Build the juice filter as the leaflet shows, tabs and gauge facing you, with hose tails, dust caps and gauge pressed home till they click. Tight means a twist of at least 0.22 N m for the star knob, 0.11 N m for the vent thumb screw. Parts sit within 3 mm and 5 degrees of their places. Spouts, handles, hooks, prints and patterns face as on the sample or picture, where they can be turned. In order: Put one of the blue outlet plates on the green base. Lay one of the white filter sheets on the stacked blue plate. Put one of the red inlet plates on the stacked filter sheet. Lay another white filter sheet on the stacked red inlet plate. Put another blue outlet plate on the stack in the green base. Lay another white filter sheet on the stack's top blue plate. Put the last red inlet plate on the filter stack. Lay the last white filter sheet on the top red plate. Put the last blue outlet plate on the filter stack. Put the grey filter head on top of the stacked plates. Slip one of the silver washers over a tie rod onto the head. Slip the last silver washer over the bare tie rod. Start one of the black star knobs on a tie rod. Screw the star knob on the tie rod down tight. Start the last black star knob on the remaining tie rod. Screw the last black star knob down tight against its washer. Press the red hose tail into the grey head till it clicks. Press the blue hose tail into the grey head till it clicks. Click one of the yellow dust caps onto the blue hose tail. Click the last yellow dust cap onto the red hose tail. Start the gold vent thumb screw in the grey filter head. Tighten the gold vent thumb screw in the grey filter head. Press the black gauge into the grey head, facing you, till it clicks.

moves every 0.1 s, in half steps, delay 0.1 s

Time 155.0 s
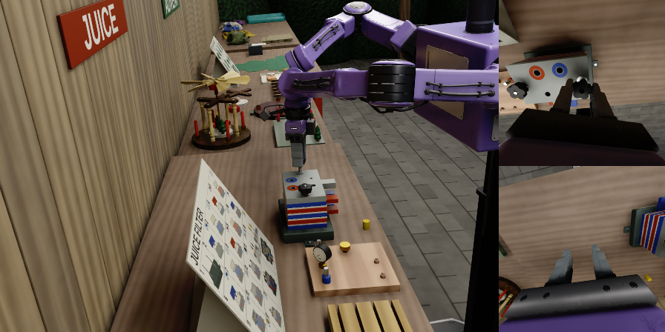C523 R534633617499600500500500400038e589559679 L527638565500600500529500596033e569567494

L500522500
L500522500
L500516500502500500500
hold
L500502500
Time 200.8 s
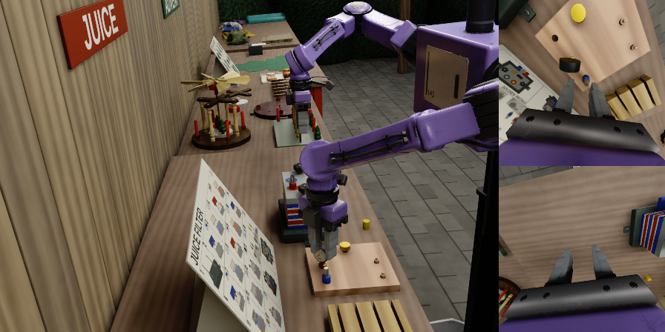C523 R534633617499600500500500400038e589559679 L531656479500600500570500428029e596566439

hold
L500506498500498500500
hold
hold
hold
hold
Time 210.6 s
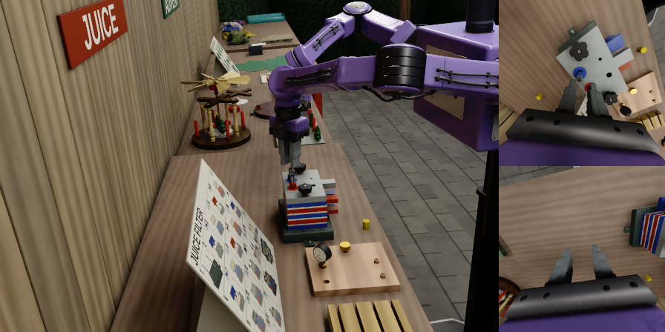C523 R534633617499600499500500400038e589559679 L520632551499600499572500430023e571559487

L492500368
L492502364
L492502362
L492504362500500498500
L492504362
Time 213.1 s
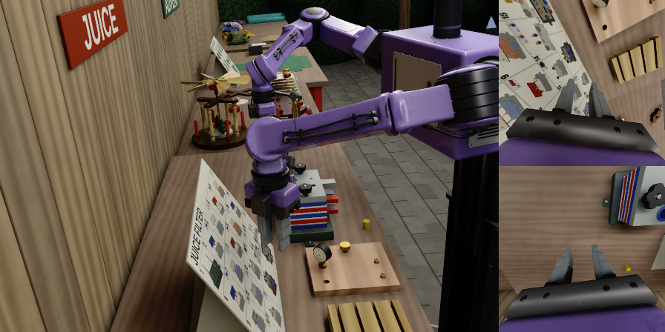C523 R504634595500600500514500401038e554559666 L504634458500600500580500440029e585558436

R520494512
hold
hold
hold
hold
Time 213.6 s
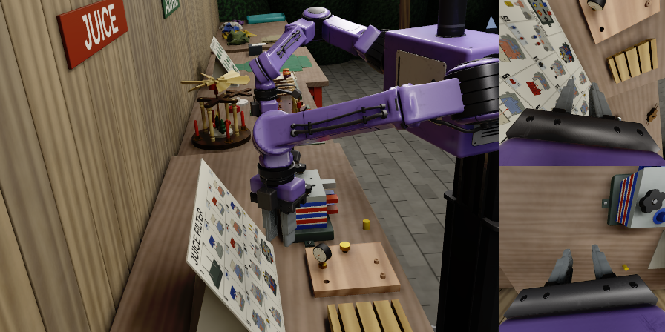C523 R507632597498600499515499401038e551559664 L507632459499600499581501441029e584558435

hold
hold
hold
hold
hold
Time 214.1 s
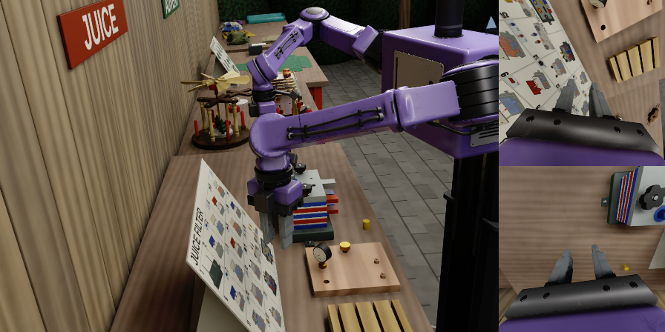C523 R506633596499600499515500401038e551559664 L506632459499600499581500441029e584558435

hold
hold
hold
hold
hold
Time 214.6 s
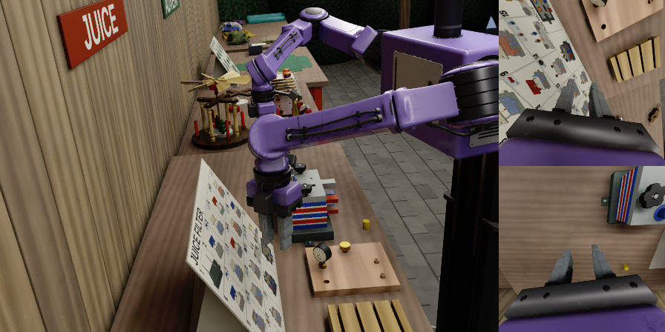C523 R505633596499600499515500401038e551559664 L506633458499600500581500441029e584558435

hold
hold
hold
R488508488
R475518473500498500500
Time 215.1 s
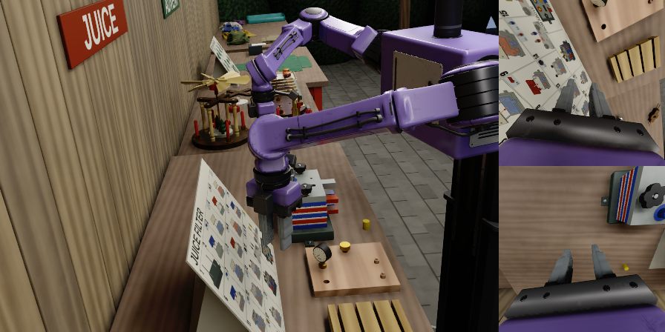C523 R505633596499600499515500401038e551559664 L506633458500600500581500441029e584558435

R454532451500496500500
R439544432500494500497
R427552419500494500500e420490404
R421558412500494500500e418508393
R417558409500492502500e425520390
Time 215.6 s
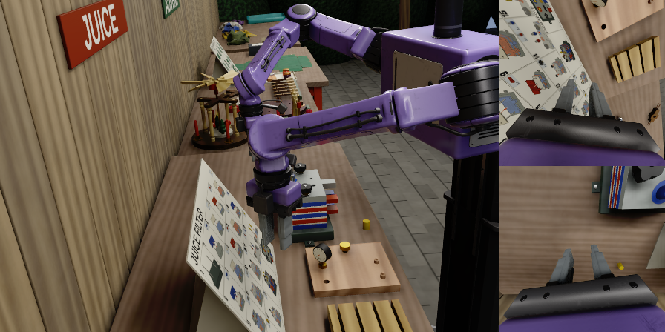C523 R495640585500600500517500402035e540555652 L506633458499600499581500441029e584558435

R418560407498492502500e431532388
R418560407498492502500e440542385
R418560407498494502500e449550383
R416560407500494502500e458562378
R416560407500494502497
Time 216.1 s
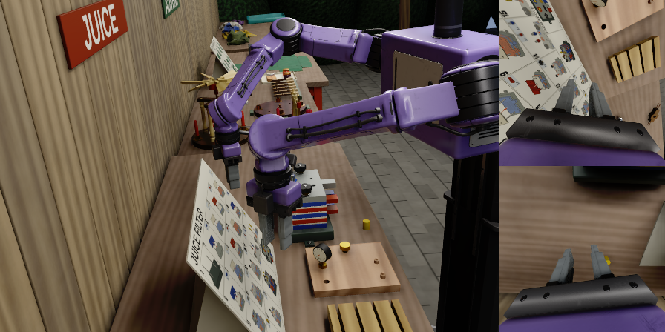C523 R478653566500600500522500402035e526562629 L506633458499600499581500441029e584558435

R419558412500494502500
R426556417498494502500
R443554436498494502500
R463552459
R482536478
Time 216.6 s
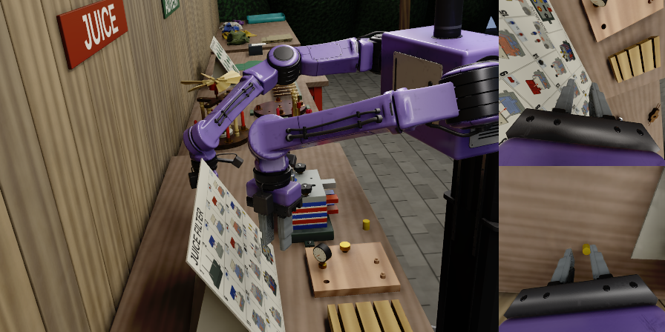C523 R463664550501600500526500403032e522577603 L506633458499600499581500441029e584558435

R491520492
hold
hold
hold
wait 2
R498500500
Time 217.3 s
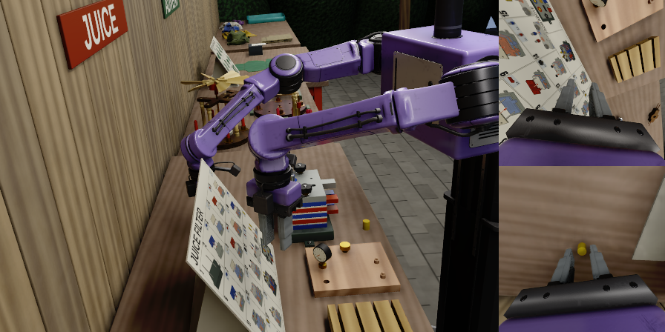C523 R461668548500600500527500404032e522582597 L506633458500600500581500441029e584558435

hold
hold
hold
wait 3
R500510500
R502520500
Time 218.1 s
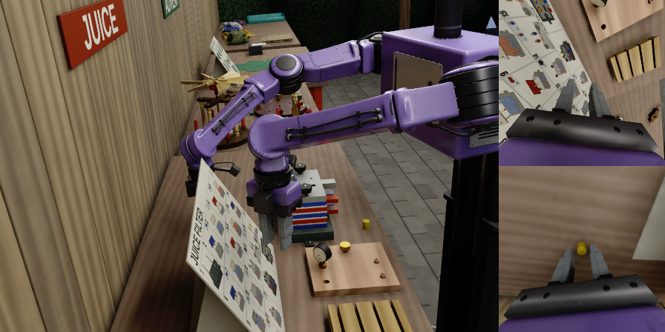C523 R461668548500600500527500404032e523582597 L506633458499600500581500441029e584558435

R502530498
R500530500
R500522500
hold
hold
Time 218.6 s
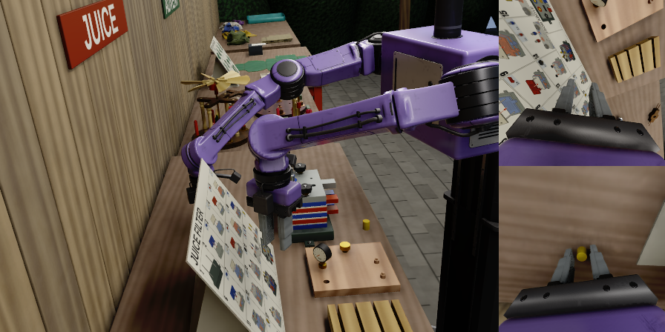C523 R461673548500600500527500404032e523586595 L506633458500600500581500441029e584558435

R500500500502500500468
hold
hold
hold
hold
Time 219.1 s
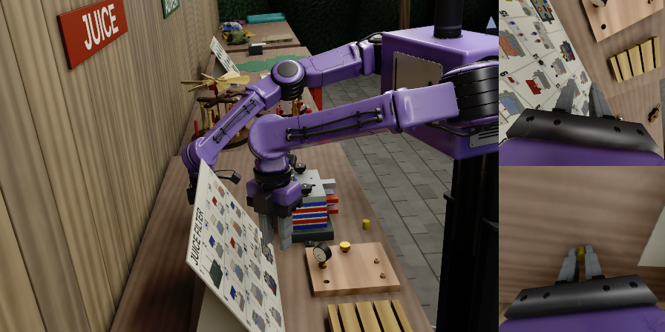C523 R461674548500600501527501404017e523586594 L506633458499600500581500441029e584558435

hold
R502478500
R508456499
R533434498500496500500e488436553
R566428496500490500500e488422573 Le500498500
R594422495498486500500
R613420496498486498500
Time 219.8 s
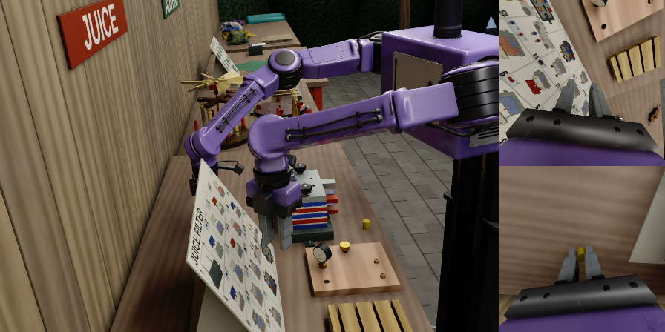C523 R465665548499600501528501404017e522578601 L506633458500600500581500441029e584558435

R620420498500486498500
R624422503501486496500e517420564
R623422509500484498500e521428563
R621422514500484498500e525434564
R620422522500484498500e529436560
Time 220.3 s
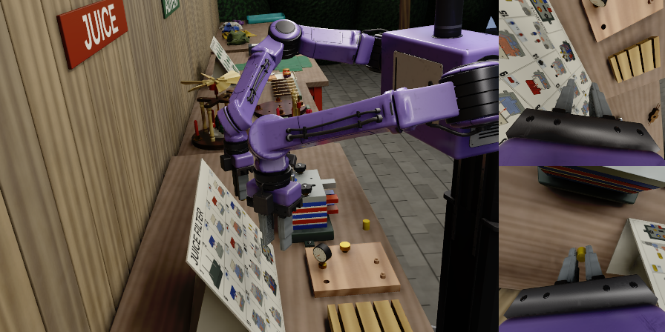C523 R488649548499600500538500407017e524560616 L506633458500600500581500441029e584558435

R619422528502484498500e534438559
R613426529502486498500e534448557
R604432530502486498500
R583454524500490498500
R560478517500492498500
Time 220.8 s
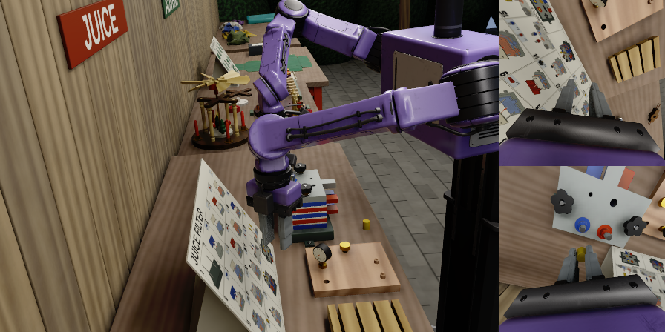C523 R512634553499600500547500412017e530548628 L506633458500600500581500441029e584558435

R535502511
R515514505
R506514501
hold
hold
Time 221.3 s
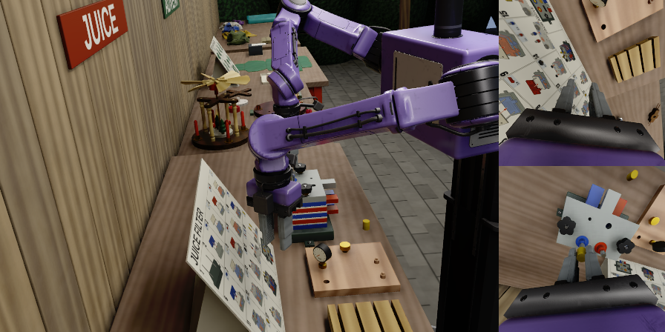C523 R519633555500600500550500414017e532546631 L506633458500600500581500441029e584558435

hold
hold
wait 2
R500504500
R500506500
R502510500
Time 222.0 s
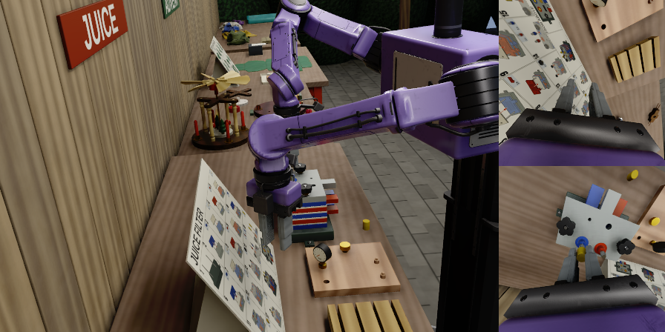C523 R520633555500600500550500414017e532546631 L506633458500600500581500441029e584558435

R500510500
hold
hold
hold
hold
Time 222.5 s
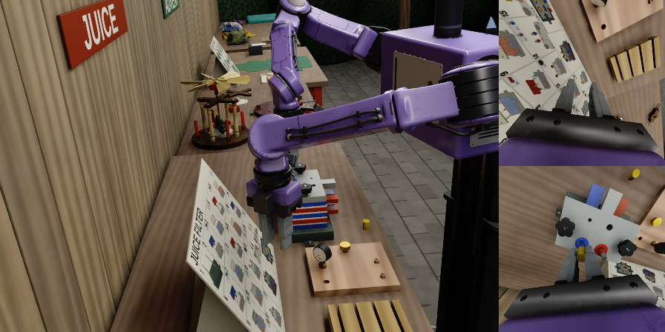C523 R520635555500600500550500414017e532546631 L506633458499600500581500441029e584558435

R502506500
R500514500
R500520500
R500522500
R500522500
R500522500e492516499
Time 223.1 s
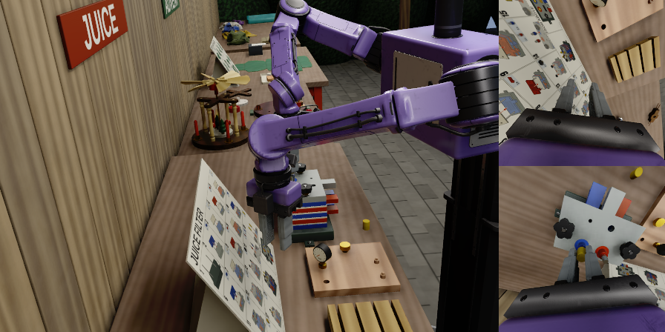C523 R520638555500600500550500414017e531547630 L506633458499600500581500441029e584558435

R500522502
R502524502
R502526502
hold
hold
hold
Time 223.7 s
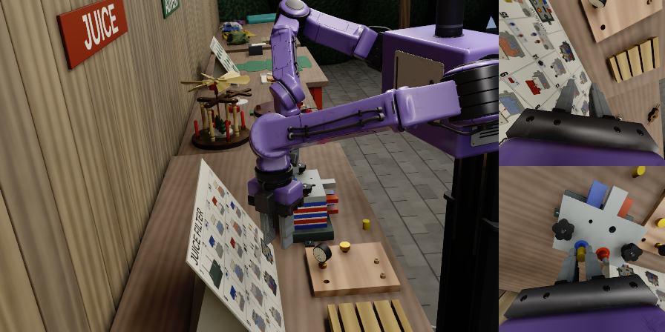C523 R520639555499600500550500414017e530549630 L506633458499600499581500441029e584558435

hold
R500510502
R500498502
R500496500
hold
hold
